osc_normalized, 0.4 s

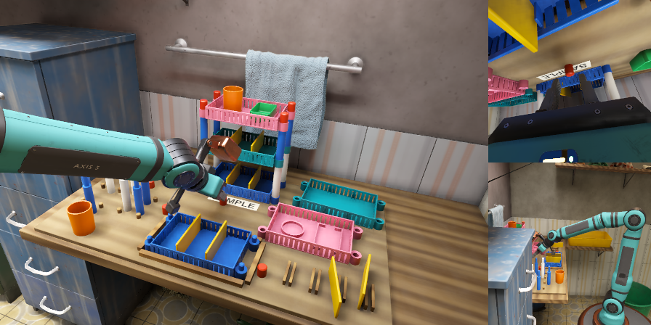R 682 -78 69, 68 5 -73, -7 100 0, 36. Camera 111 -514 563, 75 46 -48, 55 -84 5

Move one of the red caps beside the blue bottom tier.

[-0.001, -0.004, -0.007, 0.000, 0.000, 0.000, 0.35]
